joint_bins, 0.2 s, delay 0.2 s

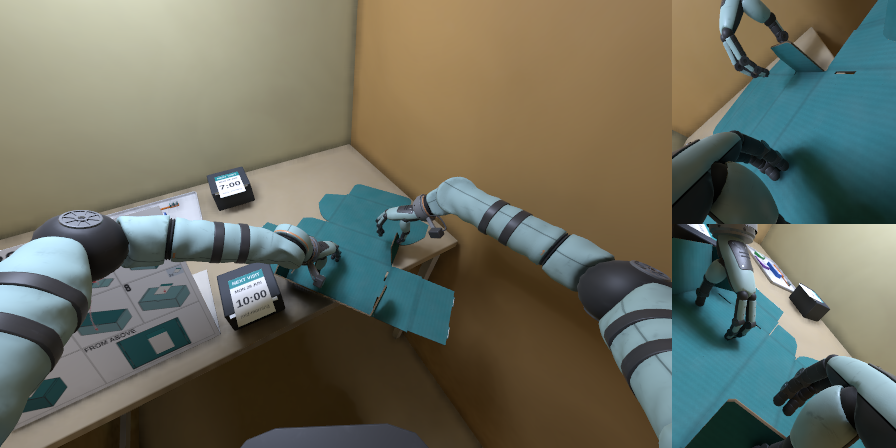R joints 58 47 -53 72 112 -59 -19, 583 -163 862, -4 12 -99, 54 84 8, 39, tips 13 10 105, 18 61 105, 3 62 105. L joints 81 35 -95 89 55 -42 69, 520 5 815, 1 -1 -100, -77 63 -1, 62, tips 13 -2 105, 18 -77 106, 3 -77 105. Torso joints 255. Base. Head -2 40. Camera 135 -3 1382, 69 -3 -72, -3 -100 0

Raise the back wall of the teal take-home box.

128 128 128 127 131 124 127 76 128 130 128 128 126 128 128 126 128 128 128 128 128 128 128 128 193 128 128 128 128 128 128 128 128 128 128 128 128 128 128 128
